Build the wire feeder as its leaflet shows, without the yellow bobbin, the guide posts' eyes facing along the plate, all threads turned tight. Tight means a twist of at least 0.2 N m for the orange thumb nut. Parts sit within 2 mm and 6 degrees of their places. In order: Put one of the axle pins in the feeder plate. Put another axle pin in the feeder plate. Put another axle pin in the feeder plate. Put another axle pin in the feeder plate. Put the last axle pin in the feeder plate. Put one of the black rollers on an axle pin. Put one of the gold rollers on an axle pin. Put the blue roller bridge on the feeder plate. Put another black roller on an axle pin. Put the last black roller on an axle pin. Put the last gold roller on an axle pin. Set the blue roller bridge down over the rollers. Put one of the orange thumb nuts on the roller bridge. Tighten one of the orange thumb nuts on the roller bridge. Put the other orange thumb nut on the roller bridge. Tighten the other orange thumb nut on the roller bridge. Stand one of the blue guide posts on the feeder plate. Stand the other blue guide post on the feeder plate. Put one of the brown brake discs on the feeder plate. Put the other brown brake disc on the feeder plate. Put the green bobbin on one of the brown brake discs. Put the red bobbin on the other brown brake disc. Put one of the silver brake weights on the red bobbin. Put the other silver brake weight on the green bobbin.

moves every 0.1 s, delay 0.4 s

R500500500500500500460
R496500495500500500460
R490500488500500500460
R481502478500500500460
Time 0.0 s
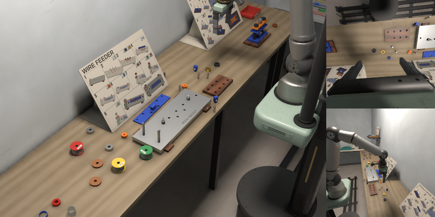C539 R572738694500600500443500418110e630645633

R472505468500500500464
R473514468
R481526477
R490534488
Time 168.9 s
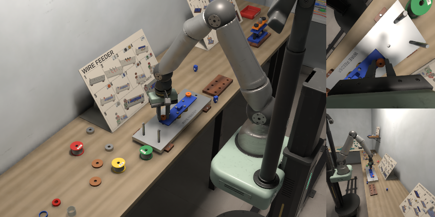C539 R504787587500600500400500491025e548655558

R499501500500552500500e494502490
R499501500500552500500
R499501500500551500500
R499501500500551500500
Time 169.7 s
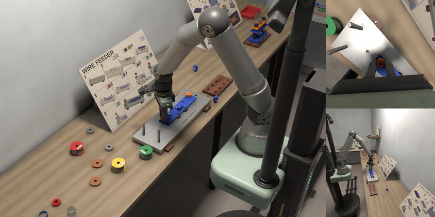C539 R504787587500600500490500600025e542657547

hold
hold
R500500500500500500500
hold
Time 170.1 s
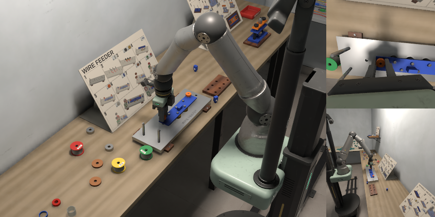C539 R504787587500600500544500590025e540658543

hold
hold
R500500500500500500510
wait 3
R500500500500491500500
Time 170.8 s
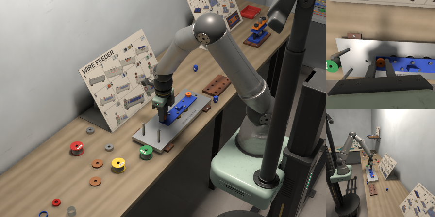C539 R504787587500600500545500589032e540658543

R500501501500469500500
R500501501500452500500
R500500501500447500500
R500500500500446500500
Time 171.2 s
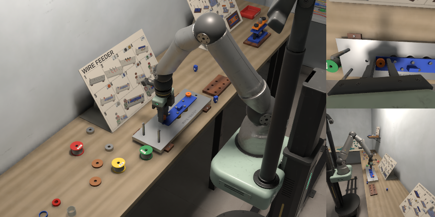C539 R504787587500600500540500592035e540658543

R499500500500445500500
R500500500500445500500
R500500500499446500500
R500500500499446500500
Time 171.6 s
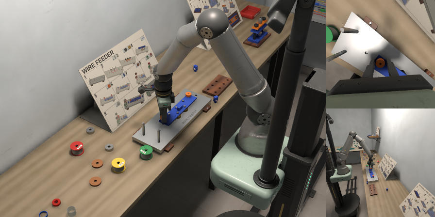C539 R504787587500600500465500594035e544656550

R500500500500445500500
R500500500500445500500
R500500500500446500500
R500500500500446500500
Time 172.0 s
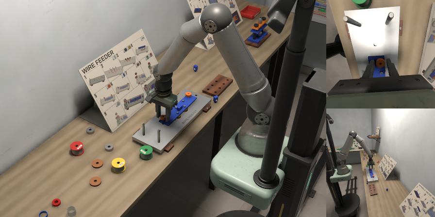C539 R504787587500600500407500537035e547655556

R500500500500446500500
R500500500500446500500
R500500500500446500500
R500500500500445500500
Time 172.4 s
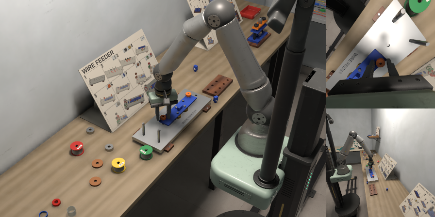C539 R504787587500600500410500456035e550655562

R500500500500445499500
R500500500500446499500
R500500500500446500500
R500500500500446500500
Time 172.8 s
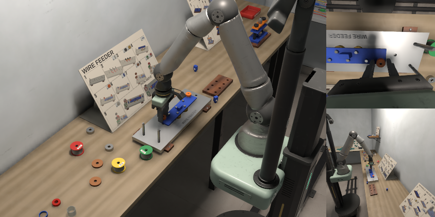C539 R504787587500600500472500404035e553655568

R501500500500446500500
R500500500499446500500
R500500500499445500500
R500500500500445500500e509506520
